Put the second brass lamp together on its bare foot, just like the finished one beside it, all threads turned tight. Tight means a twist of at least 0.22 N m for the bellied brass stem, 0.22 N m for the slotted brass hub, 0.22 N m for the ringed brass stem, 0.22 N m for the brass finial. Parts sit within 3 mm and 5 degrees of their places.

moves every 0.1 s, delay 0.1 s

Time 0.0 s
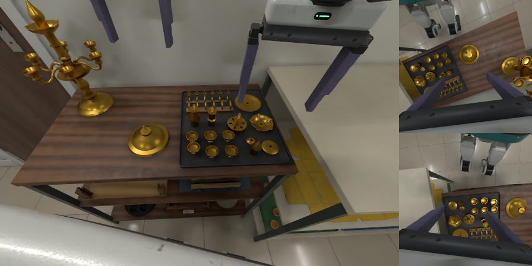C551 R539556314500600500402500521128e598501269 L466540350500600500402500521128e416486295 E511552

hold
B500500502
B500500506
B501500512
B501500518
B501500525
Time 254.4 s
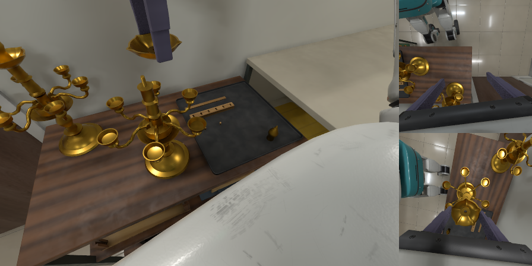C551 R479530320500600500453500588082e550486318 L394540278500600500415500448128e389486204 E468552

R487511493500498500500
R493518496
R498516499
R500507500
hold
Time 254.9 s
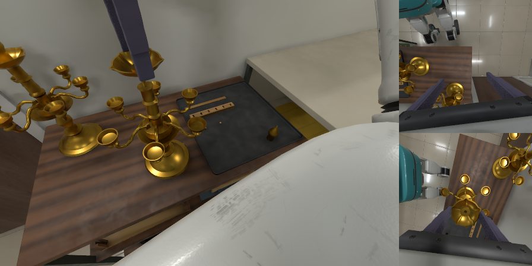C552 R473537317500600500450500587082e545487319 L394540278500600500415500448128e389486204 E468552

R500500500
R500500500
R500501500500499500500
R500502499
R500504499
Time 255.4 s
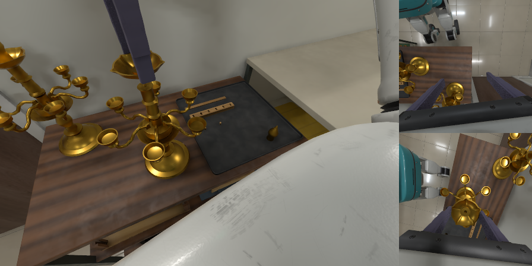C551 R473538317500600500450500586082e545488319 L394540278500600500415500448128e389486204 E468552

R500506500
R500505500
hold
hold
hold
R500504500
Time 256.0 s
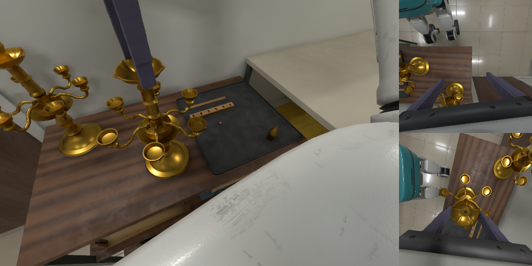C551 R473540317500600500450500586082e546489320 L394540278500600500415500448128e389486204 E468552

R500508500e501500500
R500511500
R500510500500500500521
R500506500
hold
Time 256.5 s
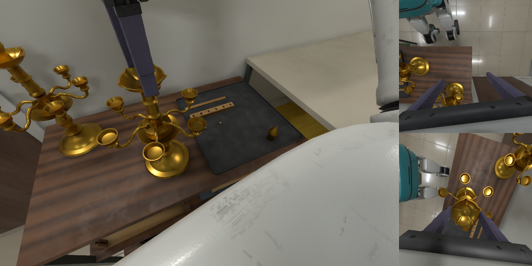C552 R473544317501600500450500586082e546489320 L394540278500600500415500448128e389486204 E468552

hold
hold
hold
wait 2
R501487500
R503475501
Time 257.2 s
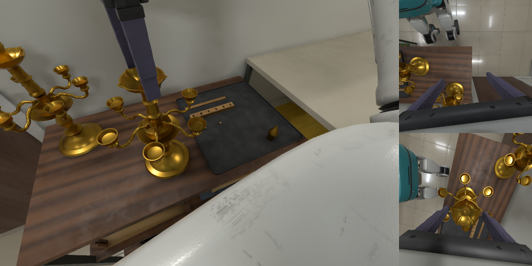C551 R473544317501600500450500586103e546490321 L394540278500600500415500448128e389486204 E468552

R508474501500499500500
R513480502500497500500
R518487504500497500500
R522493505500496500500
R527501506500495499500
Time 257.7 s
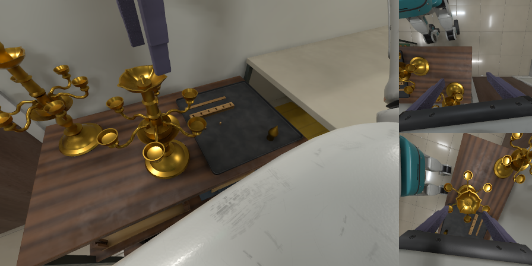C551 R479533318500600500446500584103e550487319 L394540278500600500415500448128e389486204 E468552

R531507507500495499500e529507504
R535512508500494500500e535511504
R539517509500493500500e539516505
R544523510499492500500e543522504
R547528511499492499500
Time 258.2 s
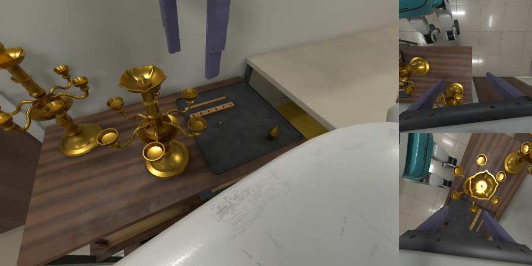C551 R498539322500600500437500577103e568493321 L394540278500600500415500448128e389486204 E468552

R550533511500491499500
R552536512500491499460
R553539512500491499460
R552540511500491499460
R551541511500491499460
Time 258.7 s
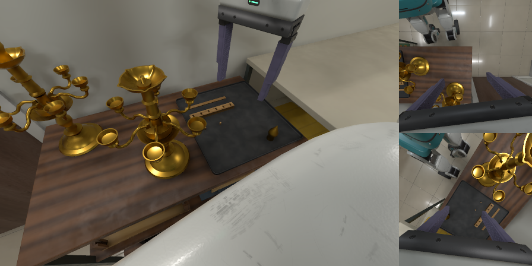C552 R527559328500600500424500565089e595512318 L394540278500600500415500448128e389486204 E468552

R550543511500491499468
R549544511500492500500
R548544511500492500500
R545544510500492499500
R540542509500493499500e519524467
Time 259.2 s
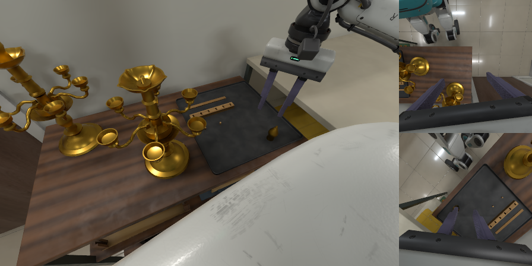C551 R554583333499600500415500552046e617533301 L394540278500600500415500448128e389486204 E468552

R529535506500495499500
R517526504501497499500
R507514502
hold
R500500500500500500500
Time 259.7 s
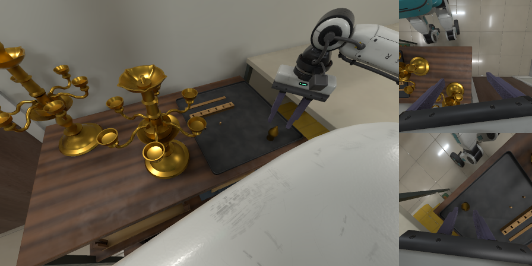C551 R565597336500600500411500546046e623540290 L394540278500600500415500448128e389486204 E468552

hold
hold
R499513500
R500526500
R501529499
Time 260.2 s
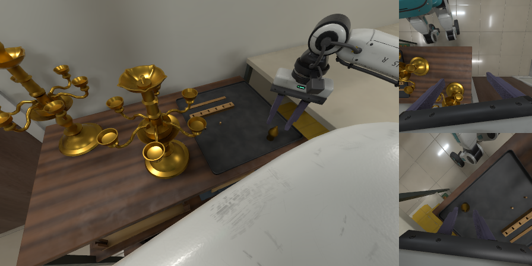C551 R565601336500600500411500546046e623540290 L394540278500600500415500448128e389486204 E468552

R500525499
R499518500
R500512500
R500506500
hold
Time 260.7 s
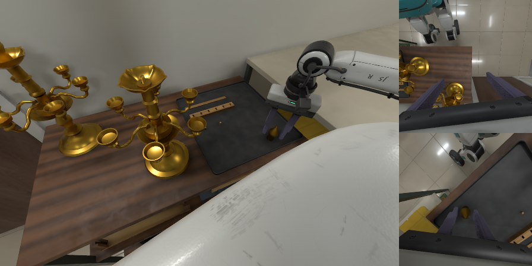C551 R565611335500600500411500546046e623540289 L394540278500600500415500448128e389486204 E468552

R500500500
hold
R500500500500500500460
R500500500500500500460
R500500500500500500460
hold
R500500500500500500490
R500500500500500500490
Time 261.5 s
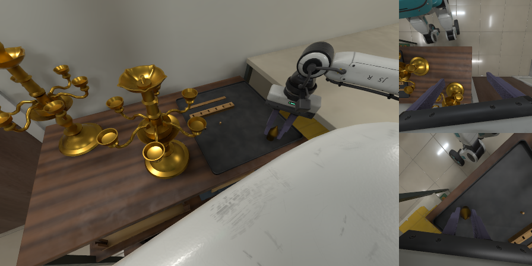C551 R565612335500600500411500546033e623540289 L394540278500600500415500448128e389486204 E468552

R500497500500500500490
R499484500
R497472500500498500500
R487475497500492500500
R475485494500486500500
R460491492500477500500
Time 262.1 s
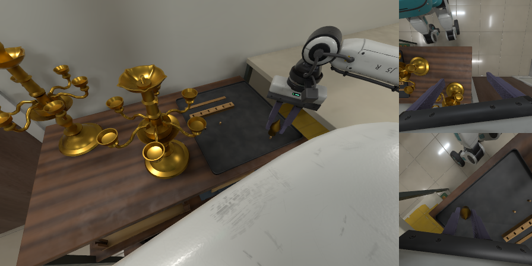C551 R562603335500600500409500542033e623539290 L394540278500600500415500448128e389486204 E468552

R448491489500470500500
R445479489500469500500
R449464489500471501500e465471537
R455453490500474501500
R460447491500477501500
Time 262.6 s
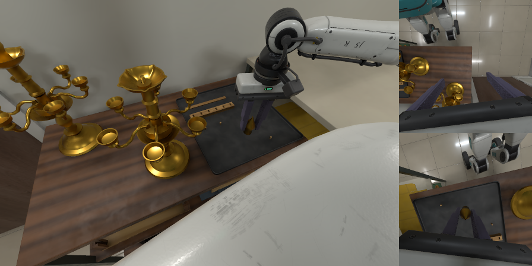C552 R536593330501600500400501491033e609528311 L394540278500600500415500448128e389486204 E468552

R462446491499478501500
R462445492500479500500e463465516
R462445492500479500500e461464512
R462445492500478500500e460465508
R463446492500478501500e460469505
